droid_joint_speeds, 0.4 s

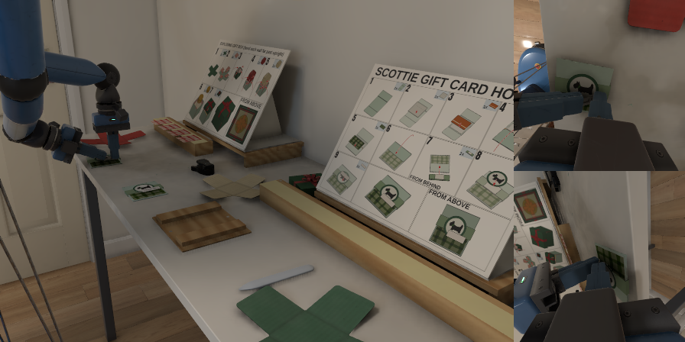R joints -46 17 48 -62 -82 -156, 494 -65 26, 58 -66 -47, -31 35 -88, 0. L joints -35 36 38 0 -75 76, 522 -91 21, -1 0 -100, 66 -75 0, 0. Torso joints 812. Base. Camera -647 -814 452, 91 23 -35, 24 -97 -1

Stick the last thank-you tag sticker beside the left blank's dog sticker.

[0.00, 0.00, 0.01, 0.00, 0.00, 0.00, 0.90, 0.00, 0.00, 0.00, 0.00, 0.00, 0.00, 1.00, 0.000, 0.000, 0.000, 0.000]
